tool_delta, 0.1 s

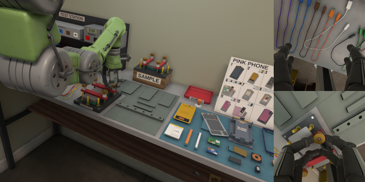R -72 418 829, 0 100 0, 56 0 -83, 19, tips 18 -17 146, 18 18 146, -18 4 141, -18 -5 141. L -529 352 1074, 0 100 0, 100 0 -5, 126, tips 18 74 147, 18 -74 147, -18 -74 147, -18 74 147. Base. Camera 498, 5 46 88, 99 -11 0

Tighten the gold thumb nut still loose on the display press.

R503491499500500560485t501533481i500454469m500470478r500530478 L500500500 B500500500
